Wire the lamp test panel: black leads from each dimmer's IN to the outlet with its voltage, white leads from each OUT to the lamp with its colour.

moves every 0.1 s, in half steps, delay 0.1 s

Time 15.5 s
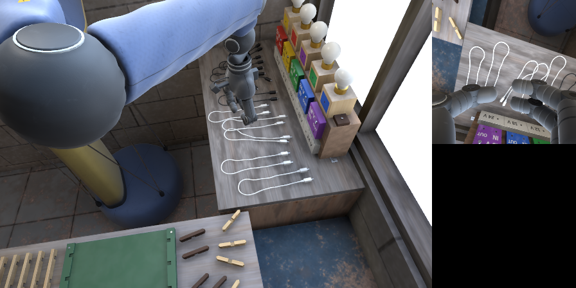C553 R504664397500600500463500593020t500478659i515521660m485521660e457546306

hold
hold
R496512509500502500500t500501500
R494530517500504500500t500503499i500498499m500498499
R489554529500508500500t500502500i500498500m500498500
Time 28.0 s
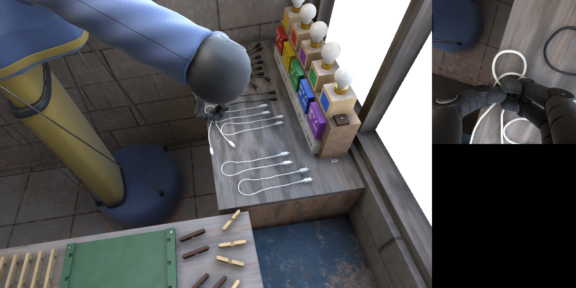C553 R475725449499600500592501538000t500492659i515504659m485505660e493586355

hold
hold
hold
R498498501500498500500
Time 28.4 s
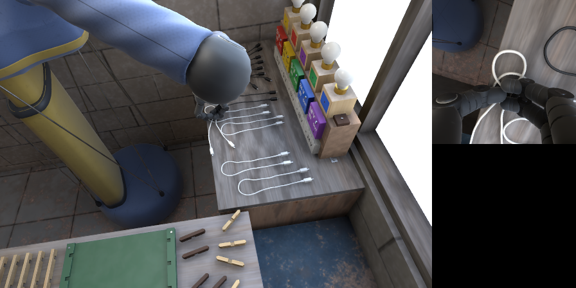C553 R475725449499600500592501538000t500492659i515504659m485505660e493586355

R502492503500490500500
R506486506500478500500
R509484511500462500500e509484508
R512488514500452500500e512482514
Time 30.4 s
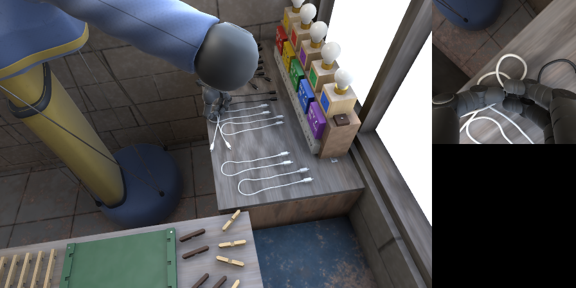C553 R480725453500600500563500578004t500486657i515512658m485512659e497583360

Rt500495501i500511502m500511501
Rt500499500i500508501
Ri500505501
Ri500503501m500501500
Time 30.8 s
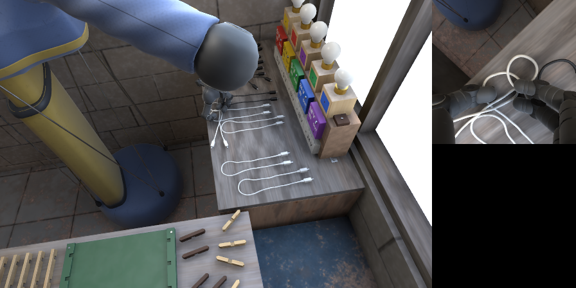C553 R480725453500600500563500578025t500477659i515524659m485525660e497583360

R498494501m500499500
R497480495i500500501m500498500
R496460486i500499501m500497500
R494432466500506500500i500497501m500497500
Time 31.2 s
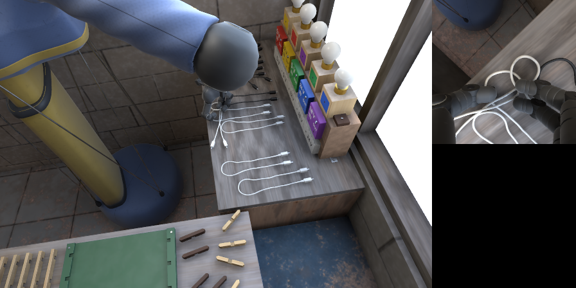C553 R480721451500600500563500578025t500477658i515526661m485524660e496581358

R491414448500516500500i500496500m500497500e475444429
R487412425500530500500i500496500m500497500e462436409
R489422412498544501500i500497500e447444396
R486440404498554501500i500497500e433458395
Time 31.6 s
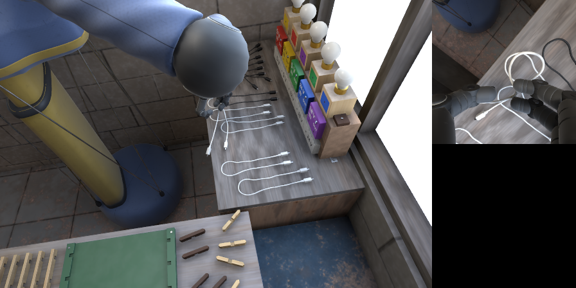C553 R478704436500600500578500563021t500478659i515522661m485521660e488569340

R487456401498560501500e425460393
R487478401498566501500i500499499
R489502405498568501500i500500499
R489532421500564500500
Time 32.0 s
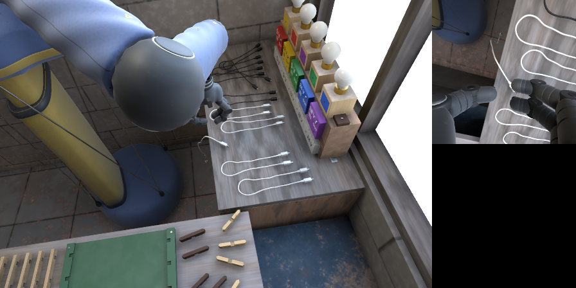C553 R476699415499600500598501521020t500478659i515520660m485520660e472563320

R492554438500556500500i500501500
R494556462500540500500
R495542482499522498500
R497522495499510498500
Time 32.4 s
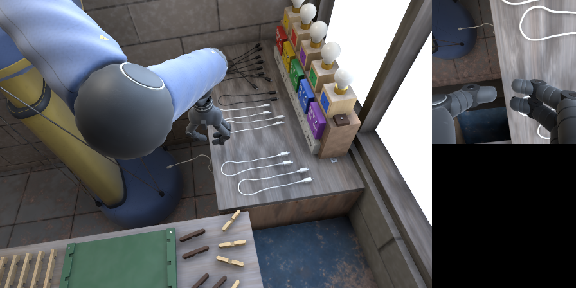C553 R475709406499600500600501491020t500478659i515520660m485520660e466565315

R497504499
hold
hold
hold
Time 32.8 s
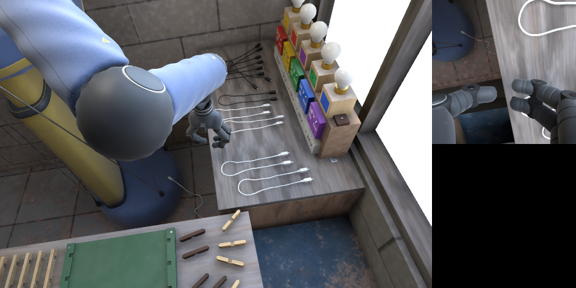C553 R475711406500600500599500488020t500478659i515520660m485520660e465566314

hold
hold
hold
hold
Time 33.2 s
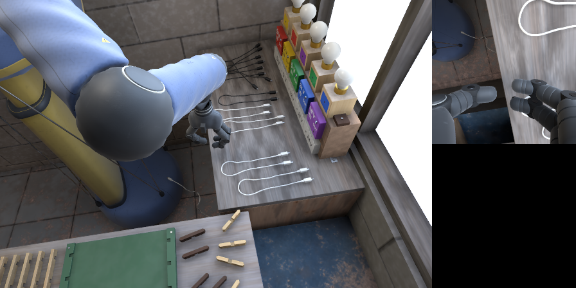C553 R475711406500600500599500488020t500478659i515520660m485520660e465566314

hold
hold
hold
hold
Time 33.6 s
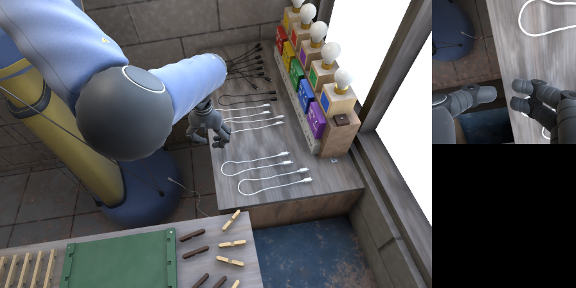C553 R475711406500600500599500488020t500478659i515520660m485520660e465566314

hold
hold
hold
R487496501500496500500
R472494500500490500500e493494492
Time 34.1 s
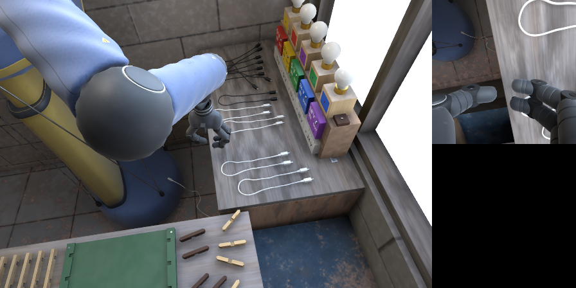C553 R475711406500600500599500489020t500478659i515520660m485520660e465566314

R450490497500482500500e488490486
R431488496500476500500
R414490494500468500500
R403494491500462500500
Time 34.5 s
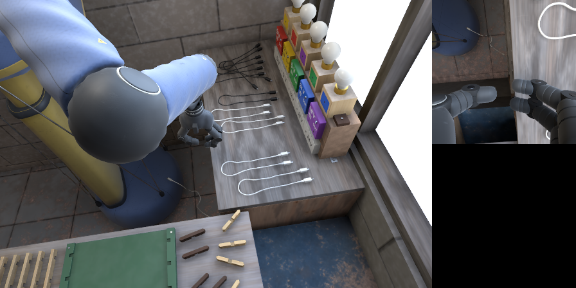C553 R466710405500600500600500500020t500478658i515520660m485520660e463565313

R405504492500460500500
R412518495500458500500
R427540498500456500500
R442558499500454500500e504528511
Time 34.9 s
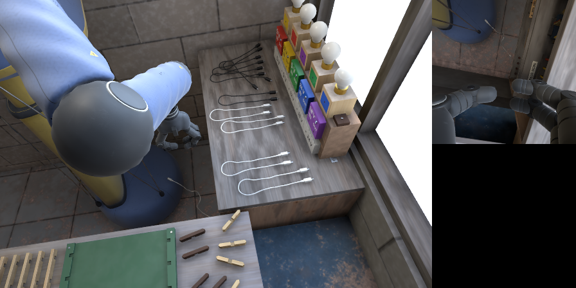C553 R446711403500600500596500530020t500478659i515521660m485520660e459568310

R462576501500456500500
R476588502500460500500
R486598504501464502500
R496602505501468502500e521554536
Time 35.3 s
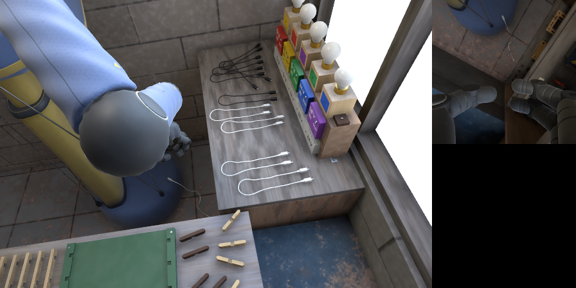C553 R437730404500600500579500561020t500478659i515520660m485520660e464580317

R501604506500472500500e525556543
R501604506502476499500e518558543
R501606506502480499500e514562545
R500608504502484499500e512566549
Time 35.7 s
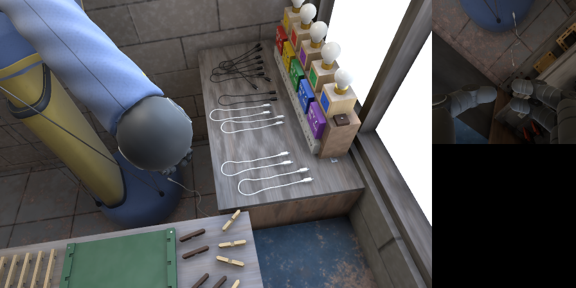C553 R437750405499600500567501575020t500478659i515520660m485520660e468590325

R500606504500486500500e510566550
R500606504500490500500e505570553
R500608504501492497500e501570555
R502604503501494497500e494570550
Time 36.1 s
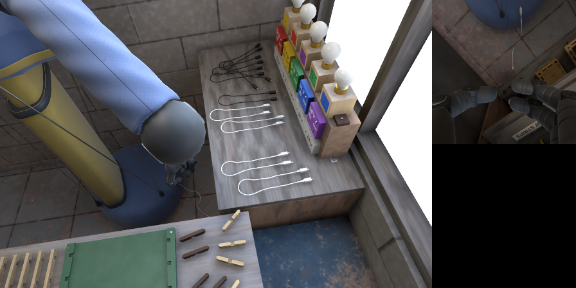C553 R438775406499600500558501581020t500478659i515520660m485520660e471605337

R502594503500494500500e476568530
R499578503500496500500e470560520
R497554499
R498534501501498497500
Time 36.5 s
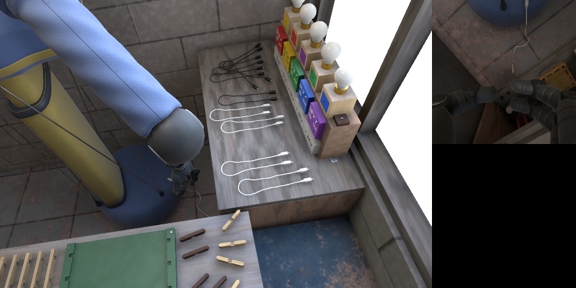C553 R438797406499600500555501584020t500478659i515520660m485520660e467622346

R499514503
hold
R500496500500500500500
hold
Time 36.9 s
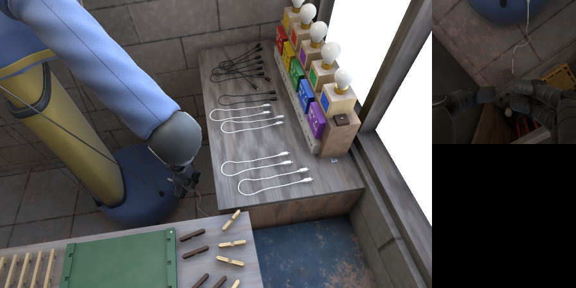C553 R438801406500600500554500584020t500478659i515520660m485520660e466623347

hold
R499510503500498500500
R502526503499496498500
R506548506499492498500e498534536
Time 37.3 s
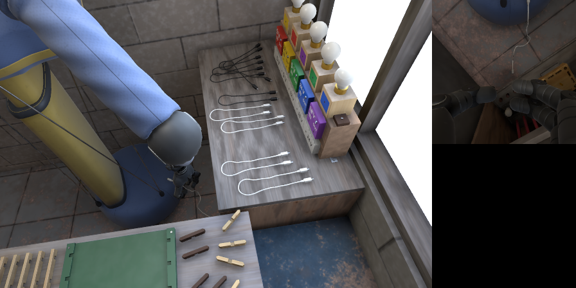C553 R438802407500600500553500585020t500478659i515521660m485520660e466625349

R508566507499490498500e496546549
R509578508498488497500e489556557
R508582507498488497500e482560561
R512584509498488497500e479560563
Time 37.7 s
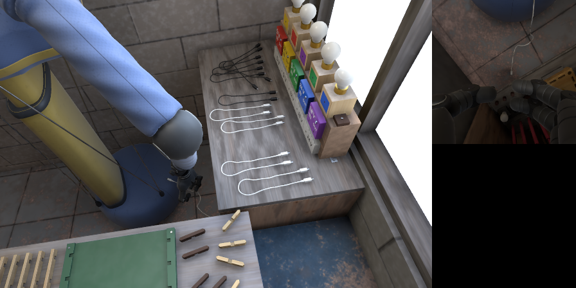C553 R440818408501600499547500588020t500478659i515521660m485520660e464636360

R510584510498488497500e472562564
R510580510500488496500e464562558
R508572507500490496500e451558540
R506554503498492497500e458548527
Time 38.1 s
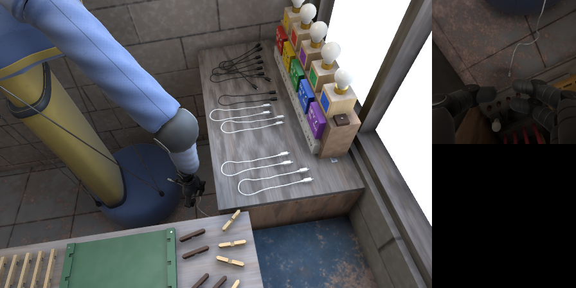C553 R443836410503600499539500592020t500478659i515520660m485520660e456649372

R501534502498494497500e474530522
R503514501
R501502502
R500498500500500500500
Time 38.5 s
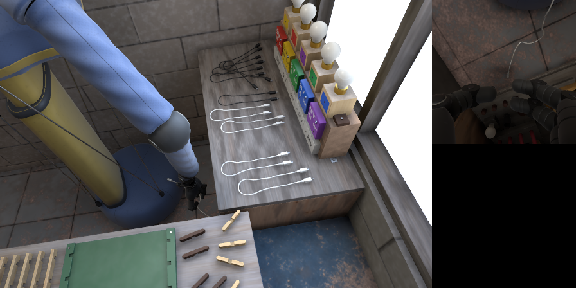C553 R444843410505600498536500593020t500478659i515520660m485520660e453653375

hold
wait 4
R499496498
hold
hold
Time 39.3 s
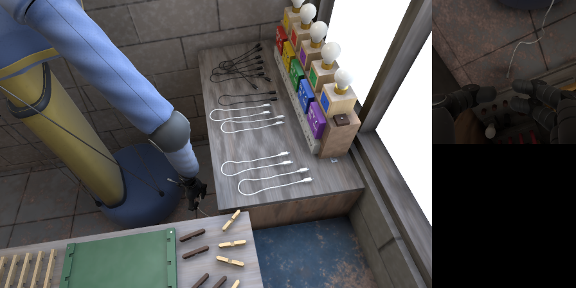C553 R444843410505600498536500593020t500478659i515520660m485520660e453653375

hold
R498500501
R498508501e499512503
R498516501e498520501
R500526500e500530500
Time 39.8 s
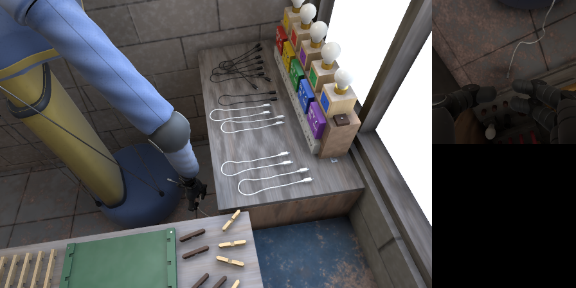C553 R444845410505600498536500593020t500478659i515520660m485520660e453654375

R500534500e500538500
R498542501e497546502
R500550500e491552508
R500548500e491550508
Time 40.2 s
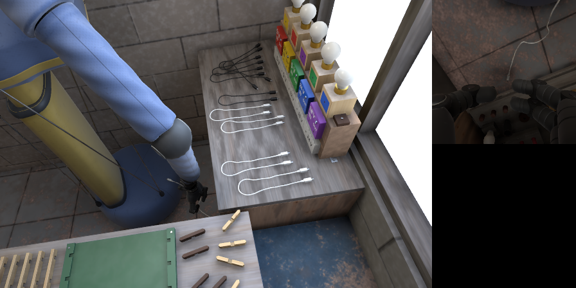C553 R444855410505600498536500593020t500478659i515520660m485520660e452664376

R498542501e496546505
R498538501e498542501
R500536500e502540499
R499536498e502542499
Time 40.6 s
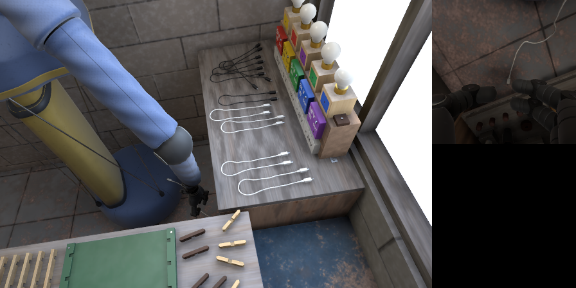C553 R444864410505600498536500593020t500478659i515520660m485520660e452673376

R500540500e498544501
R498538501e498544501
R498538501e498544501
R500538500e500542500
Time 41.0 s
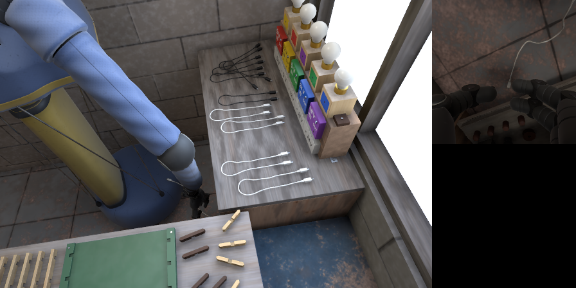C553 R444872410505600498536500593020t500478659i515520660m485520660e452680376

R498540501e498544501
R500540500e498544501
R498542501e497546502
R500540500e498544501
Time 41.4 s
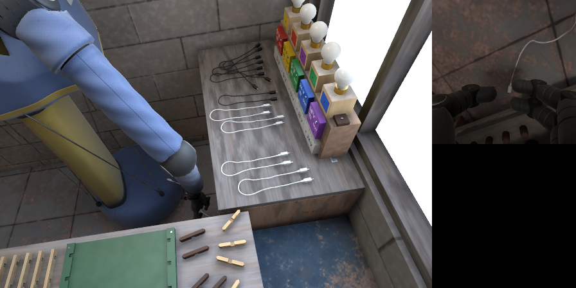C553 R444881410505600498536500593020t500478659i515520660m485520660e452689376

R500538500e498542501
R500536500e501542502
R498538501e499542503
R500538500e498542501
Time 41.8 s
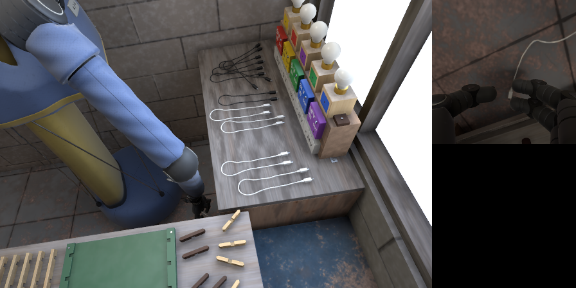C553 R444890410505600498536500593020t500478659i515520660m485520660e452698376

R500538500e498542501
R500538500e500542500
R498536501e502542499
R500528500e506536494
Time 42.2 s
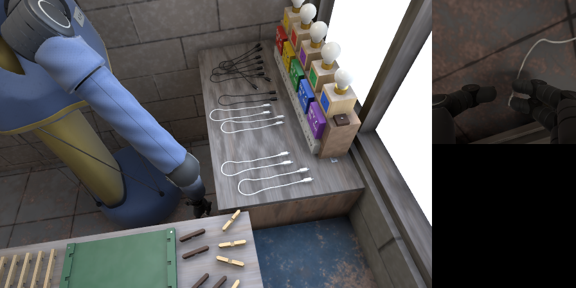C553 R444900410505600498536500593020t500478659i515520660m485520660e452709376

R500520500e506528494
R499510498e501516497
hold
hold
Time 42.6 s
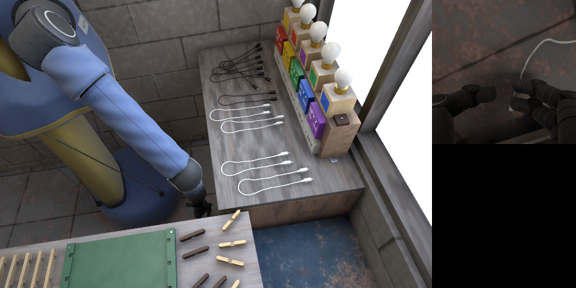C553 R444903410505600498536500593020t500478659i515520660m485520660e453713375

hold
hold
R507502500500498500500t500499500i500501500m500501500
R515504498499496498500
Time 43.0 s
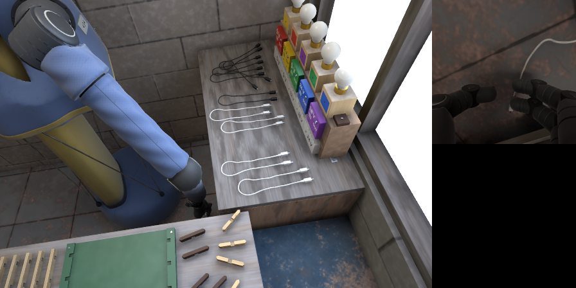C553 R444903410505600498535500594020t500478659i515521660m485520660e453713375

R529508497499494498500
R538512494499492498500m500501500
R544512496499490498500
R544514496498490497500
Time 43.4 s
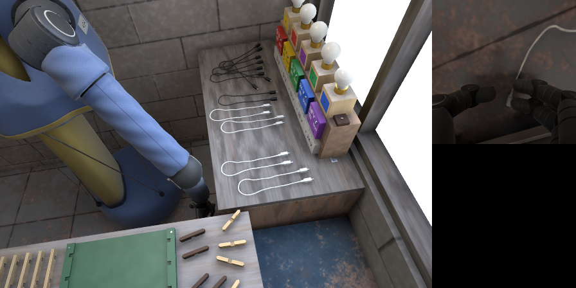C553 R452906409506600498530500596022t500477658i515521660m485521660e453714379

R545514497500490496500
R539512496500492496500e500510528
R533508497499494498500e501508525
R521504500499496498500e498508517
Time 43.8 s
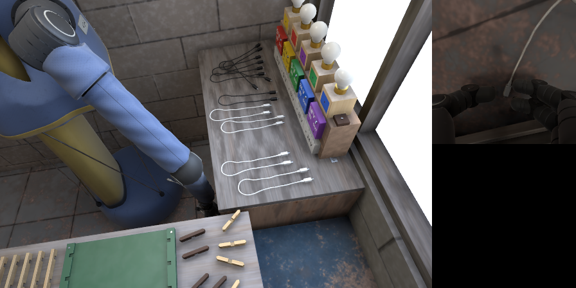C553 R459909408508600498524500597022t500477658i515521660m485522660e453715383

R510500497499498498500
hold
hold
hold
R499508503500504500500
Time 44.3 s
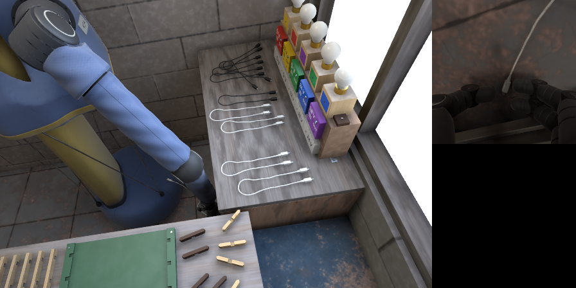C553 R461910408508600498523500597022t500477658i515521660m485522660e454716385

R501518506501506502500
R501526509501508502500
R501528506501506502500
R497524502
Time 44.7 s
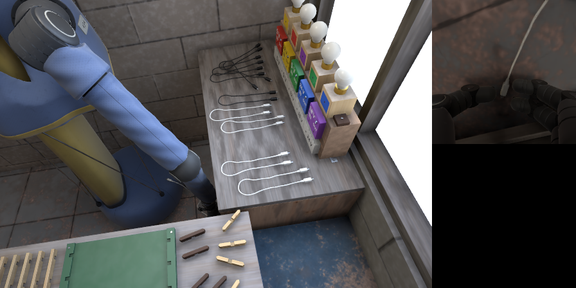C553 R462914409507600498527500596022t500477658i515521660m485522660e448721390

R501516502500502500500
hold
R501500502
hold
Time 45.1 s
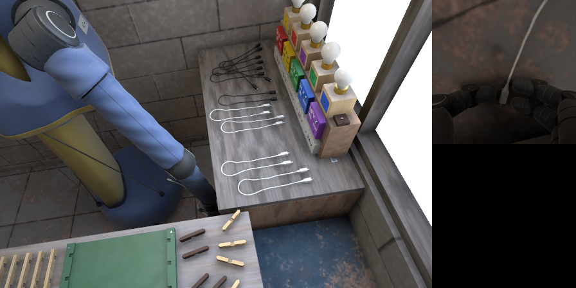C553 R461918409506600499528500596022t500477658i515521660m485522660e445723392

hold
hold
R500500500
R500502500
R501504502
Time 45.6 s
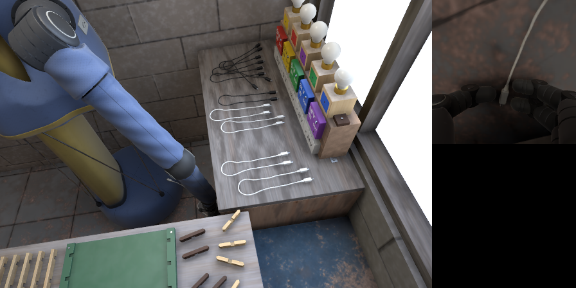C553 R461918409507600499528499596022t500477658i515521660m485522660e445724393

R500504500
R500504500
R502504499
R500504500
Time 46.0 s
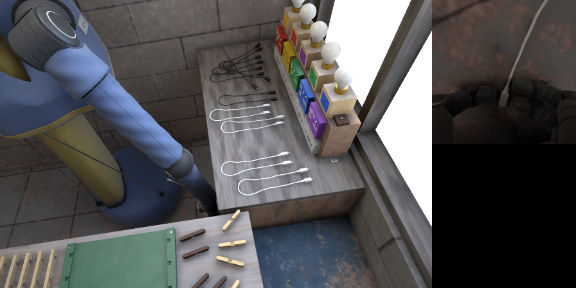C553 R462920409507600499528499596022t500477658i515521660m485522660e443726395

R500504500
R500494500
hold
hold
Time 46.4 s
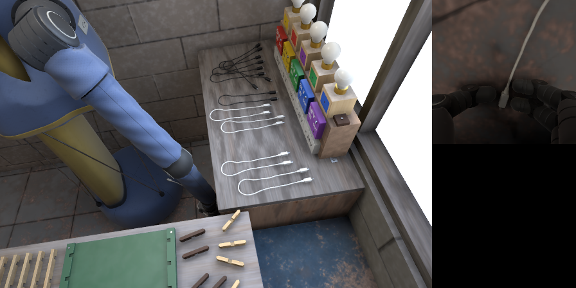C553 R462920409507600498528500596022t500477658i515521660m485522660e443725395

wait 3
R501498502
R501500502
hold
hold
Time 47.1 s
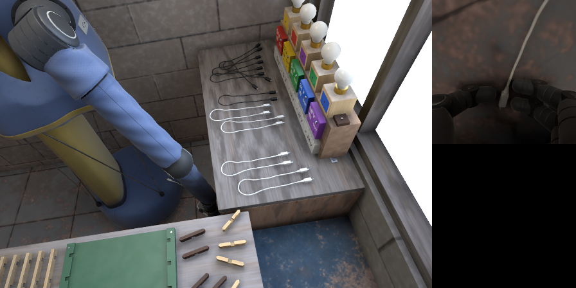C553 R462920409507600499528499596022t500477658i515521660m485521660e442726395

hold
hold
R500500500
hold
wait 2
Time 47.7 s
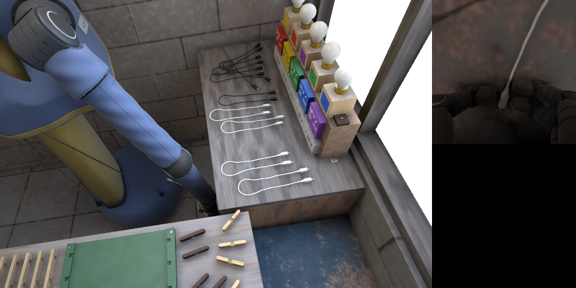C553 R462921409507600499528499596022t500477658i515521660m485521660e442726395

hold
R500498500
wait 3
R501498502m500501500
R501500502
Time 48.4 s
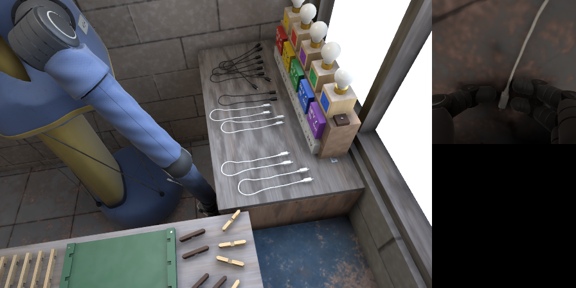C553 R462921409507600499528500596022t500477658i515521660m485521660e441726396

hold
hold
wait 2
R502498499
hold
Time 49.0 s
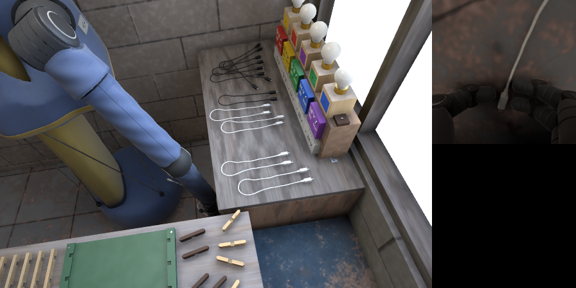C553 R462921410507600498528500596023t500477658i515521660m485522660e441727397

hold
R503492498
R506488499
R508494498m500499500
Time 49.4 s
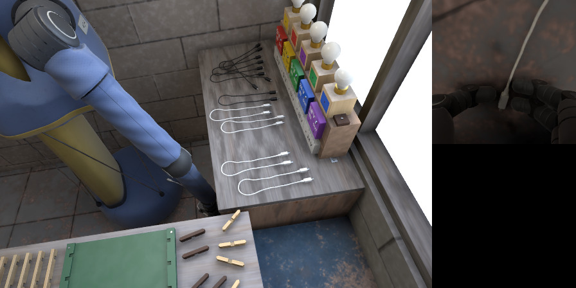C553 R462921409507600498528500596022t500477658i515521660m485521660e442726396

R509502499
Rm500501500
R507500500499504503500
hold
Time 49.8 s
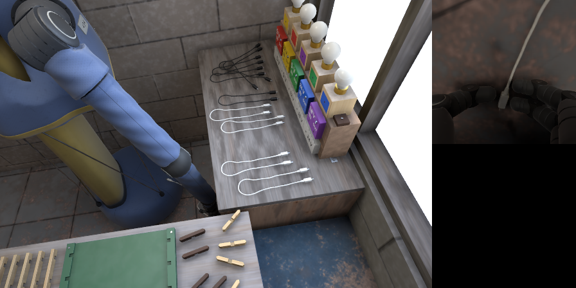C553 R462922409507600498527500596022t500477658i515521659m485521660e440727397

hold
R506496499498498501500t500504500i500497501m500496500
R506496499499494498500t500505500i500496501m500495500
R504496500499492498500t500505500i500496501
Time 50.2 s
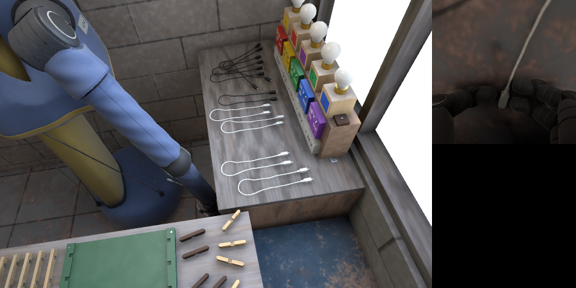C553 R462921409508600498525500597019t500478658i515520660m485519660e440727397

R502498499499492498500t500504500i500496500m500495500
R498498501500494500500t500503500i500495500m500495500
Rt500503500m500495500
Rt500501500i500495500m500495500
